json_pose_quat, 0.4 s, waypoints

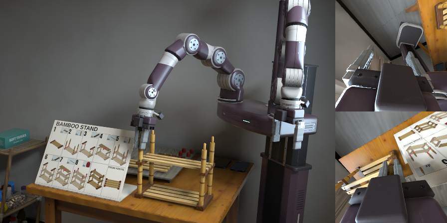R 558 -91 227, 18 10 -98, 46 -89 0, 19. L 194 354 332, 1 1 -100, 1 -100 -1, 94. Base. Camera 1201 1410 695, -44 -87 -19, -89 44 5
{"right": {"position": [0.558, -0.091, 0.227], "rotation": [0.026, -0.967, -0.234, -0.100], "gripper": 0.019}, "left": {"position": [0.194, 0.354, 0.332], "rotation": [0.003, -1.000, -0.004, -0.003], "gripper": 0.094}, "base": [0.000, 0.000, 0.000]}

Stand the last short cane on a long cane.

{"right": {"position": [0.558, -0.091, 0.215], "rotation": [0.026, -0.967, -0.233, -0.101], "gripper": 0.000}, "left": {"rotation": [0.004, -1.000, -0.004, -0.003]}}
